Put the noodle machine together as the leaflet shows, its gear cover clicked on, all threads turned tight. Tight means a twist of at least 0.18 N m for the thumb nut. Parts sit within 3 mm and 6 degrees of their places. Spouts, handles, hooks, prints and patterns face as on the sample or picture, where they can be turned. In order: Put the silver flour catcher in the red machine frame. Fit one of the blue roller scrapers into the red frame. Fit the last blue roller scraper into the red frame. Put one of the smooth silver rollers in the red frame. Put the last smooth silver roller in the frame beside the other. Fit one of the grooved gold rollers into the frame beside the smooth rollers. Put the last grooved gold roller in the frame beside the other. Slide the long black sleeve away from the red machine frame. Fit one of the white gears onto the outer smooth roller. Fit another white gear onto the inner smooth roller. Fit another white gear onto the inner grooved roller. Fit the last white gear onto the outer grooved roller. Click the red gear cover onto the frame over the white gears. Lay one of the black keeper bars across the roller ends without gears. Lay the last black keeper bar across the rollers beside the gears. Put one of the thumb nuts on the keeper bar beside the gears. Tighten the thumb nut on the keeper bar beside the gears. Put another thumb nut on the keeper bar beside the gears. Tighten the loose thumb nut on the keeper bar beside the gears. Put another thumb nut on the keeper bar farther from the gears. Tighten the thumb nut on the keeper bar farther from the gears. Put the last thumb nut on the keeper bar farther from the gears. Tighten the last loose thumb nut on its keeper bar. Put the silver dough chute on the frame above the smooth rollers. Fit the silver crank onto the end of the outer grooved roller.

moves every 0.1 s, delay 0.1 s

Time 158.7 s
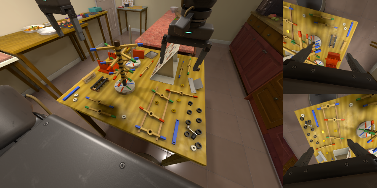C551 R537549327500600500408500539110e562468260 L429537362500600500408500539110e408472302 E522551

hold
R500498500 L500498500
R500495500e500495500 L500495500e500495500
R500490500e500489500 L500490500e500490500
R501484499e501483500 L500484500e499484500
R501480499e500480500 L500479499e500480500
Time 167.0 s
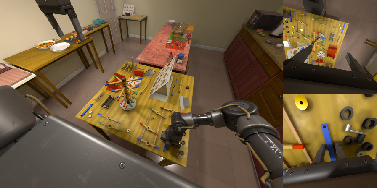C551 R549688292500600500592500461032e600583292 L429537362500600500408500539110e408472302 E522551

R500499500500500500468
hold
hold
hold
hold
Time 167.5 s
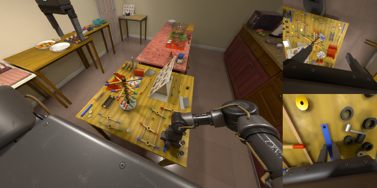C551 R549688292500600500592500461015e600583292 L429537362500600500408500539110e408472302 E522551

hold
R500493500
R501481500501500500500
R504466503502501500500
R510455507503503500500
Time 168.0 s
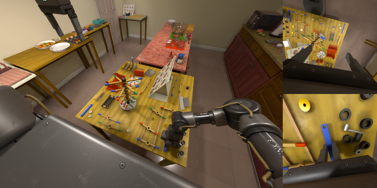C551 R550681292500600501592501461015e601579293 L429537362500600500408500539110e408472302 E522551

R517448512505504500500
R523446516506505501500e525451499
R526447519506505501500e528450495
R529447520505505501500
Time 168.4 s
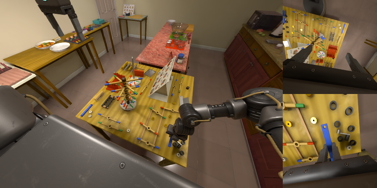C551 R558661298499600509589504456015e611561293 L429537362500600500408500539110e408472302 E522551

R529449520505505501500
R530449521506505501500
R531450522506505501500
R531450521506505501500
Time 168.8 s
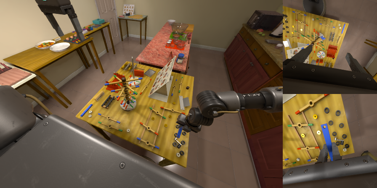C551 R569641306499599516586509450015e623544286 L429537362500600500408500539110e408472302 E522551

R531450522506505502500e526459472
R530450521506505502500
R531449522506505502500
R531450521506505501500
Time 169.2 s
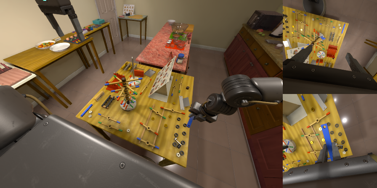C551 R581622314498597524582516446015e633529274 L429537362500600500408500539110e407472302 E522551

R531450522506505501500
R530450521505505502500
R529451521505505502500
R529453520506505502500e509478474
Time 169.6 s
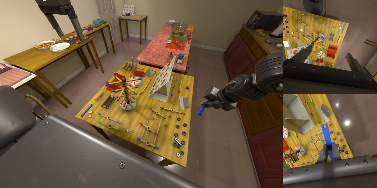C551 R593603322497595531578522442015e639520262 L429537362500600500408500539110e407472302 E522551

R526458519505504502500
R523463516504504502500
R518470513504503501500
R514476510503502500500
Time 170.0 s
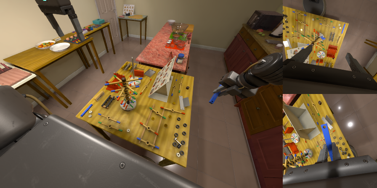C551 R602588329497593537575527439015e641514255 L429537362500600500408500539110e408472302 E522551

R509484507502501500500
hold
hold
R500500500
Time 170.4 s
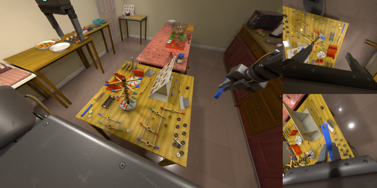C551 R604584330497592539574528439015e641513254 L429537362500600500408500539110e408472302 E522551

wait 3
L498499499501501499500
L495498499501502499500
L491498499502503498500
L488497499503505497500
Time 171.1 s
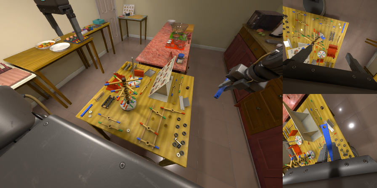C551 R604584330497592539574528439015e641513254 L427537362501600501409501541110e406472301 E522551

L486497498504506496500
L484497498505507496500e482503484
L482498497506508496500e479504482
L481498497507510495500e476506480
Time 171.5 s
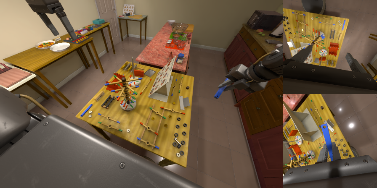C551 R604584330497592539574528439015e641513254 L422536361506600506412503548110e400473297 E522551

L480498497508511494500e472510479
L479500497508512494500e471513479
L479502497509514493500e469516478
L481504497511515493500e467520477
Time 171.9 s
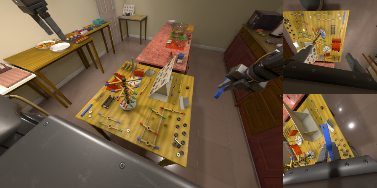C551 R604584330497592539574528439015e641513254 L414536360517597516422504563110e387478287 E522551

L483505498512517493500e466524477
L485506498514518493500e466527478
L488508499515519493500e466531480
L493510501516520493500e467536482
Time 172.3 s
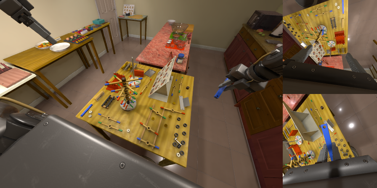C551 R604584330497592539574528439015e641513254 L408538360532591527440498580110e373489278 E522551

L498511503518522493500e469539485
L504510505520523493500e471541488
L510509506522524493500
L517507507523524493500
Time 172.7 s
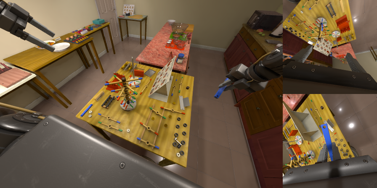C551 R604584330497592539574528439015e641513254 L408542361548580536462483591110e365500274 E522551

L524505508525525494500
L530502509526525494500
L537500509527525494500e487548515
L545500508526525493500e491550524
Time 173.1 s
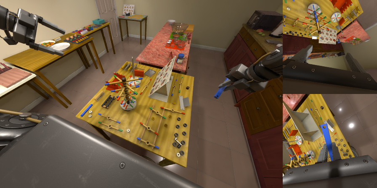C551 R604584330497592539574528439015e641513254 L419543365569560540493450587110e355523277 E522551

L552502507523525492500e496549533
L559505505518525492500e503544543
L567507502513526492500e511538553
L575509498509527493500e520531561
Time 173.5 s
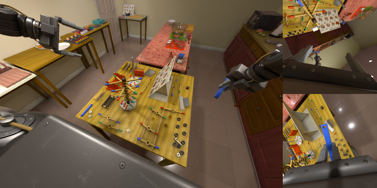C550 R604584330497592539574528439015e641513254 L442545366586542527513429569110e356541292 E522551

L581509492507528496500e528524565
L584509484505529499500e536512567
L582505477505529502500e542499565
L578504471506529505500e546487561
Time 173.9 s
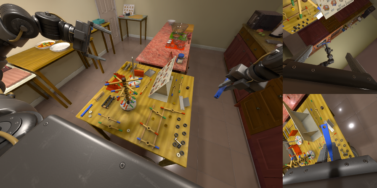C551 R604584330497592539574528439015e641512254 L473548361592539495535424554110e369546318 E522551

L572503467508528507500e551477554
L565504464509526510500e553469547
L558505462510525512500e555460539
L549507463511523514500e555453530
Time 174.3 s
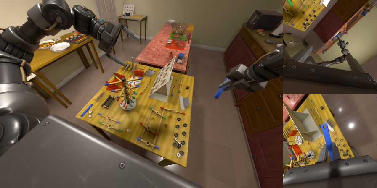C551 R604584330497592539574528439015e641512254 L499550348580552469560425528110e390535337 E522551

L539508466512521515500e553448520
L531509469513519516500e552446512
L523510474514517516500e550445503
L516511479515514517500e547445495
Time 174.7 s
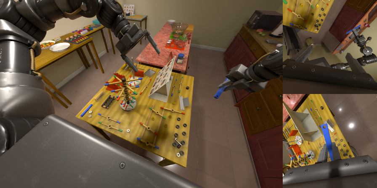C551 R604584330497592539574528439015e641513254 L512554336557572461578437498110e410515342 E522551

L510510484515512517500e545447489
L505509489514510517500e542450484
L500507494514509516500e539452480
L497505498513507515500e535456476
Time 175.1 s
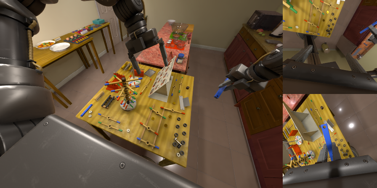C551 R604584330497592539574528439015e641512254 L515557331534589470588459475110e426495337 E522551

L494503501513505515500e532460474
L492501503512503514500e529466474
L491499505511502512500e526469474
L491498506510501511500e522473475
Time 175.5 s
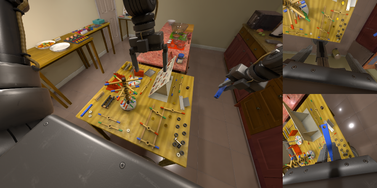C551 R604584330497592539574528439015e641512254 L512558332515598484592480465110e437481327 E522551

L491497506509501510500e519478476
L491496506508501508500e516482479
L492496505507500507500e513485482
L494497504505500505500e510489486
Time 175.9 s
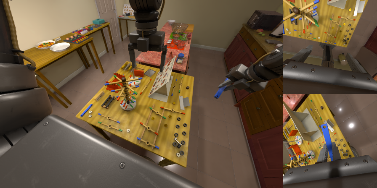C551 R604584330497592539574528439015e641512254 L509557334504600495593495463110e444473318 E522551

L496498503504500504500
L497498502
hold
hold
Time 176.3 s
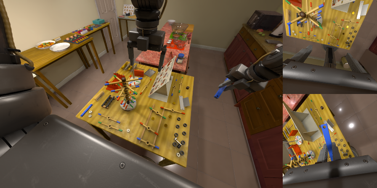C551 R604584330497592539574528439015e641512254 L508556335500600498593499463110e446471316 E522551

hold
E507499
L500500500 E528495
E561489
E596483
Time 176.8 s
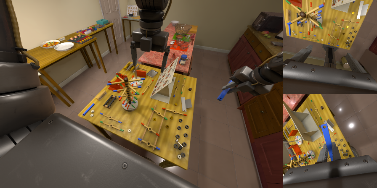C550 R610584325499592539571528435015e642513246 L513556335500600498591499458110e451472318 E525550

E621478
E632476
E625478
E602482
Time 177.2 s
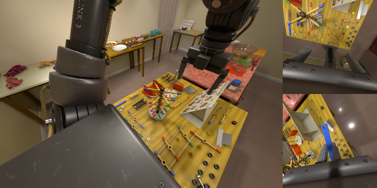C544 R643586254520592534527528408015e630515170 L566558313499600499556499417110e503474331 E557544

E566488
hold
hold
hold
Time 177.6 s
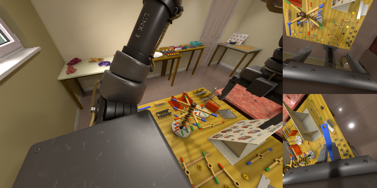C542 R645587222527592528505528404015e613515143 L583559296499600499536499407110e526474328 E570542

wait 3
E499501
E487504
E461510
E428519
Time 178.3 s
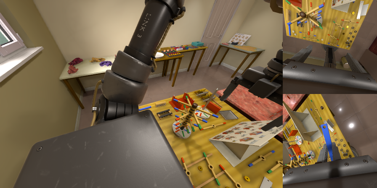C542 R645587222526592529506528404015e614515144 L582559296499600499536499407110e526474328 E569542

E394527
E368534
E351538
E345540
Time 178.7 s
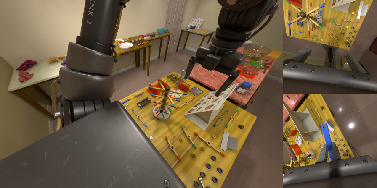C549 R634584285512592537546528416015e640513201 L546557326499600498573499431110e481472330 E544549

E351538
E370533
E399526
E436517
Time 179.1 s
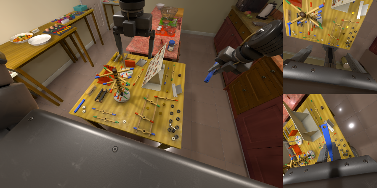C558 R580581353489592537586528457015e632510286 L484554336500600498599499485110e428469303 E509558

hold
hold
hold
hold
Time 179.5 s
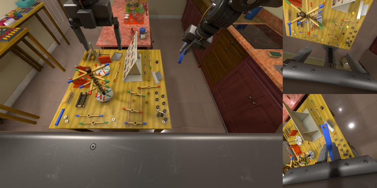C560 R559581364483592535592528471015e622510307 L468553332501600499600499501110e418469291 E500560

hold
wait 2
B497500505
B490500515
B482500529
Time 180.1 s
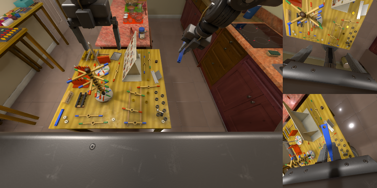C560 R559581364483592535592528472015e622510307 L468553332501600498600499501110e418468290 E500560

L497499496 B474499542
R496497495 B467498555
R496497496 B460498564
L497499496 B456497570
